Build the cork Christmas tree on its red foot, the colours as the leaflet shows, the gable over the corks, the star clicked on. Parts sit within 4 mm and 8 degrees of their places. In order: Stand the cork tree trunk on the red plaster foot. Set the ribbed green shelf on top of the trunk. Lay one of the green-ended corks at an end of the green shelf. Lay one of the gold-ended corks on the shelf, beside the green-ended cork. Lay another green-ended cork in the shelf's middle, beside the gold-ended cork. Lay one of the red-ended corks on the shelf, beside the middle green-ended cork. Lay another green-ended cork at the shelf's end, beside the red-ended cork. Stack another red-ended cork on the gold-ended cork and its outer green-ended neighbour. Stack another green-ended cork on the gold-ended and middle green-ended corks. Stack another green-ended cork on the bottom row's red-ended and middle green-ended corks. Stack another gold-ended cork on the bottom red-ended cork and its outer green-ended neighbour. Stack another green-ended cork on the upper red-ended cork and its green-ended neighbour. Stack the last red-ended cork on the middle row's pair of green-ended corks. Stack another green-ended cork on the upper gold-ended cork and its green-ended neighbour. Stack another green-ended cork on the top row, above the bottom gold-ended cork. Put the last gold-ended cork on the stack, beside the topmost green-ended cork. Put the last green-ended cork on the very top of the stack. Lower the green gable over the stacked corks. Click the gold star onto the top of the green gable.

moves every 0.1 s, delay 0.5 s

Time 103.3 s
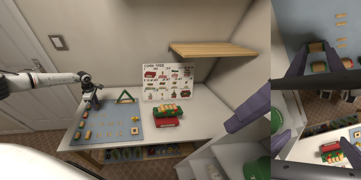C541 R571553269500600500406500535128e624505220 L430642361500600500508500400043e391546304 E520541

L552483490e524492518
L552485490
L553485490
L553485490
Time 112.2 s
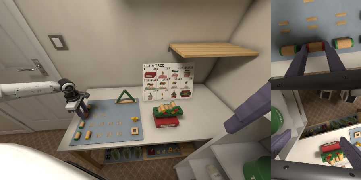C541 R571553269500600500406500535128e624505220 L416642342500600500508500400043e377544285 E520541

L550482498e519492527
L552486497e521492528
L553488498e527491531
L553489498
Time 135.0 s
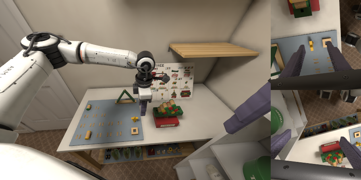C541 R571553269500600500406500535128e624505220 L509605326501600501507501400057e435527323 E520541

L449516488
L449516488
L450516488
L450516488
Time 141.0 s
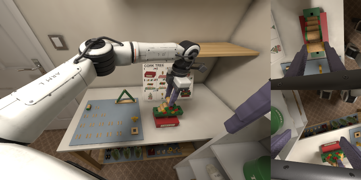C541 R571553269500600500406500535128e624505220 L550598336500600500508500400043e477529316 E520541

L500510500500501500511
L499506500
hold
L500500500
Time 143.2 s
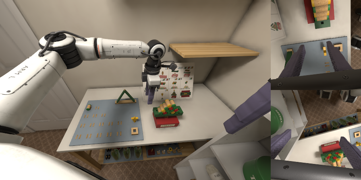C541 R571553269500600500406500535128e624505220 L517600342500600501507501400057e441528323 E520541

L449514508
L449514509e465505484
L449515509
L449514509
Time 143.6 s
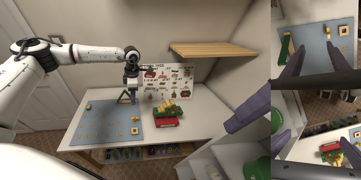C541 R571553269500600500406500535128e624505220 L497606345500600500507500400057e426531322 E520541

L449515508
L449515509
L449515509
L449514509500499500500
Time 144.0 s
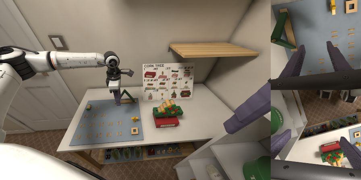C541 R571553269500600500406500535128e624505220 L472613350500600500507500400057e404535313 E520541

L449515509
L450515509
L453516508
L457516508
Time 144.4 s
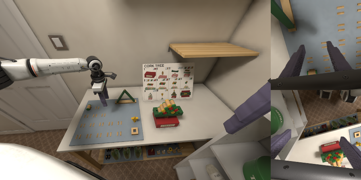C541 R571553269500600500406500535128e624505220 L452619353500600500507500400057e395538306 E520541

L469515506e496501496
L481512503
L491507502
hold
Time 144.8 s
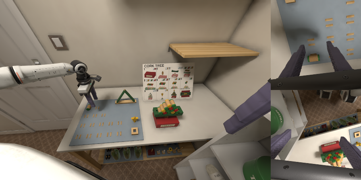C541 R571553269500600500406500535128e624505220 L427626358501600500507500400057e385542297 E520541

hold
L501499500
hold
hold
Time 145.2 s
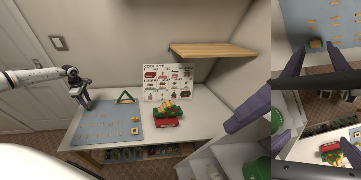C541 R571554269500600500406500535128e624505220 L416632360501600500507500400057e384543295 E520541

L501510500
L501521500
L500525500500501501500
L500521500
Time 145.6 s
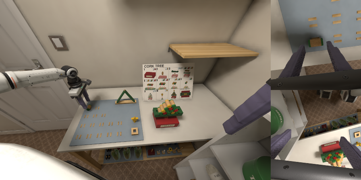C541 R571554269500600500406500535128e624505220 L415633360500600500507500400057e384543295 E520541

L500512500500500500500
L500504500
hold
L500500499500500500474
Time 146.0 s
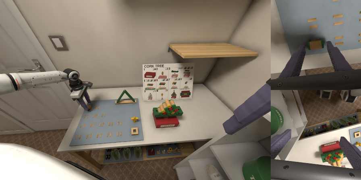C541 R571554269500600500406500535128e624505220 L415639360500600500507500400057e385544296 E520541

hold
hold
hold
hold
hold
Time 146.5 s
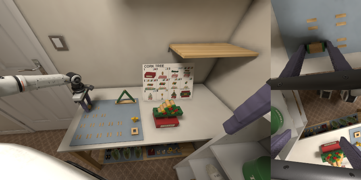C541 R571554269500600500406500535128e624505220 L415643360500600500507500400057e386546298 E520541

hold
hold
L502490500
L506479500
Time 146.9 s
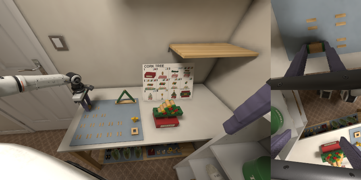C541 R571554269500600500406500535128e624505220 L415643360500600500507500400043e386546298 E520541

L519472497
L533471495
Re499500500 L543474493e508491510
L549477492e513490514
L551480491
L551483491
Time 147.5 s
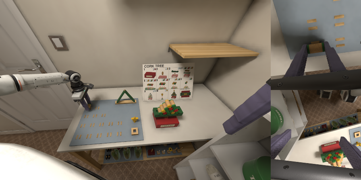C541 R571554269500600500406500535128e624505220 L417637360500600500507500400043e385544297 E520541

L552484492
L552485492
L552485491
L552485491e531489520
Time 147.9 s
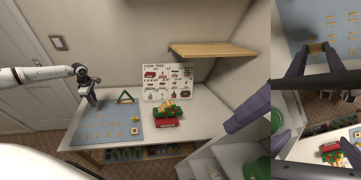C541 R571553269500600500406500535128e624505220 L436625356499600500507500400043e390540302 E520541

L552485491
L552484491
L552484491
L552485492
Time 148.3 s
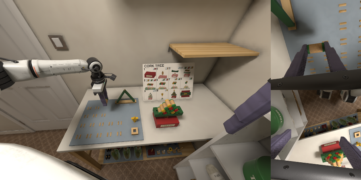C541 R571553269500600500406500535128e624505220 L456619353499600500507500400043e398538309 E520541

L552485492
L552485491
L552484491e544490506
L552484492e547489503
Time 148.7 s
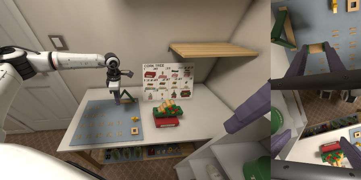C541 R571553269500600500406500535128e624505220 L479612349499600500507500400043e413534317 E520541

L552485492
L553485491
L552485491
L552486491
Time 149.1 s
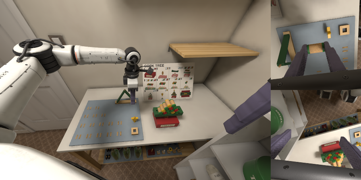C541 R571553269500600500406500535128e624505220 L505605344499600500507500400043e436530323 E520541

L550488492
L546491493
L536496495
L523500496
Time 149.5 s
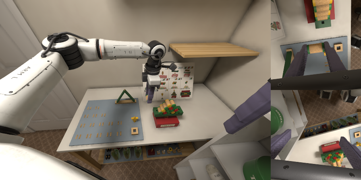C541 R571553269500600500406500535128e624505220 L525599341499600499507499400043e453527323 E520541

L511501499
hold
hold
hold
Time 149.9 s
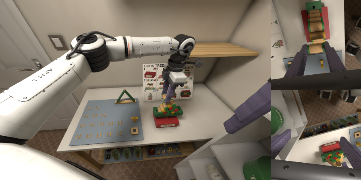C541 R571553269500600500406500535128e624505220 L547593337499600499507499400043e475527317 E520541

L501506499
L502511499
L501512500
L500510500500500500511
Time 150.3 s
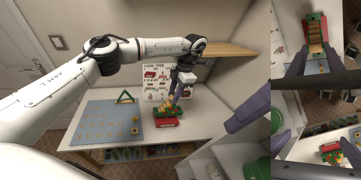C541 R571553269500600500406500535128e624505220 L553593336500600500507500400043e482528314 E520541

L500506500
hold
hold
hold
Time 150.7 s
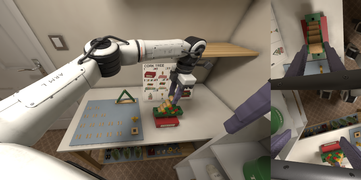C541 R571553269500600500406500535128e624505220 L554596336500600500507500400043e482529314 E520541

hold
L500490500
L497481502
L485478509
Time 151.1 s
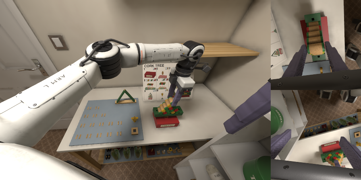C541 R571553269500600500406500535128e624505220 L554598336500600500507500400054e482530314 E520541

L470481516500500500492
L460490522
L455499525
L453506525
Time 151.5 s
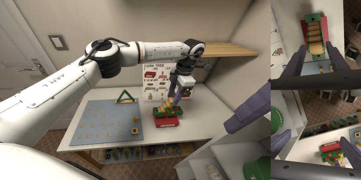C541 R571553269500600500406500535128e624505220 L553596336500600500507500400054e482529314 E520541

L454509525
L454510525
L455510525
L455510525e466502502
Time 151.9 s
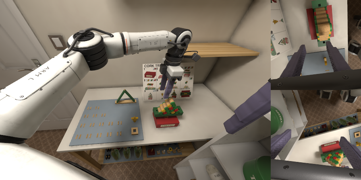C541 R571553269500600500406500535128e624505220 L540589344500600500507500400054e471525318 E520541

L454510525
L454510526
L455512525
L458513524500499500500
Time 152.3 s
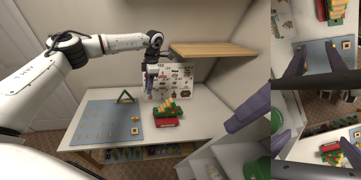C541 R571553269500600500406500535128e624505220 L520593355500600500507500400046e454527323 E520541

L462513521
L472512515
L482510510
L492506505
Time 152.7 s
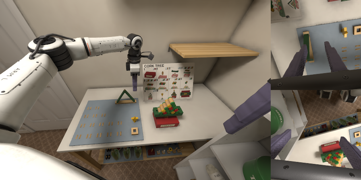C541 R571553269500600500406500535128e624505220 L497599368500600500507500400046e437530323 E520541

hold
hold
hold
hold
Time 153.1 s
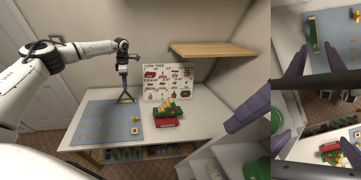C541 R571553269500600500406500535128e624505220 L485603374500600500508499400046e431533323 E520541

L500507500
L500515500501501500500
L500522500
L500524500
L500521500
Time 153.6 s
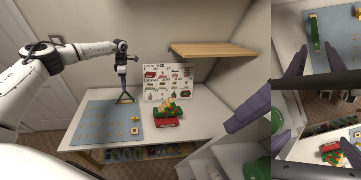C541 R571553269500600500406500535128e624505220 L484604375500600500508500400046e430534323 E520541

L500516500
L500508500
hold
L500500500
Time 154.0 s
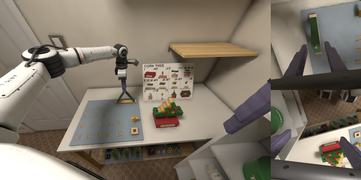C541 R571553269500600500406500535128e624505220 L484611375500600501507501400046e430536323 E520541

L500500500500500500465
hold
hold
hold
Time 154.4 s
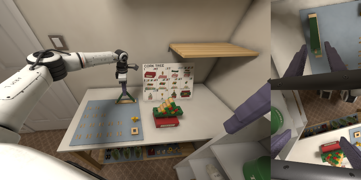C541 R571553269500600500406500535128e624505220 L484617375500600501507501400046e430539323 E520541

hold
hold
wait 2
L500492500
L501483500
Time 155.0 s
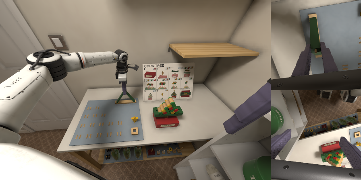C541 R571553269500600500406500535128e624505220 L484617375500600501507501400024e430539323 E520541

L506476499
L512473496
L526472493
L538475489
L545479487e533486501
L548482487
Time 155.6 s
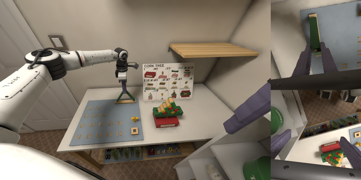C541 R571553269500600500406500535128e624505220 L484614375500600501507501400023e430538323 E520541

L549485487
L549486486
L549486486
L549486486
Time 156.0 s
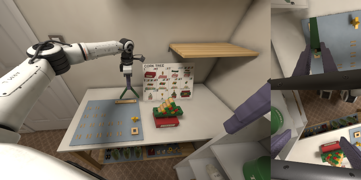C541 R571553269500600500406500535128e624505220 L497601371500600500507500400023e441531324 E520541

L550487486
L548487486
L544488484
L538489483
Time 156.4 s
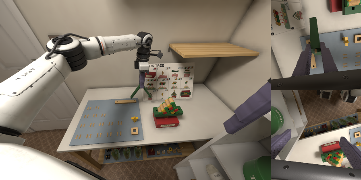C541 R571553269500600500406500535128e624505220 L516595366500600500507500400023e454529323 E520541

L529492481
L521494479
L514496476
L508498473
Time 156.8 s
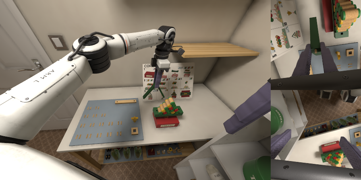C541 R571553269500600500406500535128e624505220 L537589360500600500507500400023e476528317 E520541

L504501472
L502503474
L501507481
L500510489
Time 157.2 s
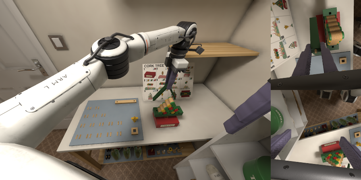C541 R571553269500600500406500535128e624505220 L551585350500600501507501400023e488526310 E520541

L500508495
hold
hold
hold
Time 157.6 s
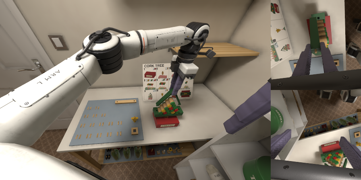C541 R571553269500600500406500535128e624505220 L553586338500600501507501400023e482524313 E520541

L500503499
L500506498499500500500
L500508499
L500508500
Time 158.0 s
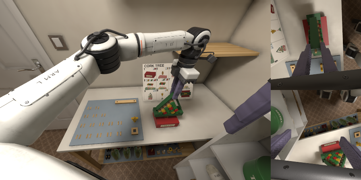C541 R571553269500600500406500535128e624505220 L553588336500600501507501400023e482525313 E520541

hold
hold
L500505501
hold
hold
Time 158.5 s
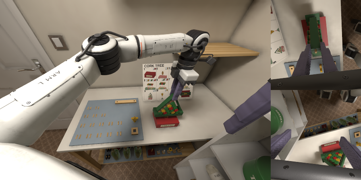C541 R571553269500600500406500535128e624505220 L553591336500600500507500400023e482527314 E520541

L500501500
L500496500
L499494501
hold
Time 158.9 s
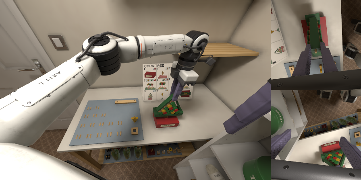C541 R571553269500600500406500535128e624505220 L553591336500600500507500400023e482527314 E520541

hold
hold
L501503500500499500500
L501505500501499500500
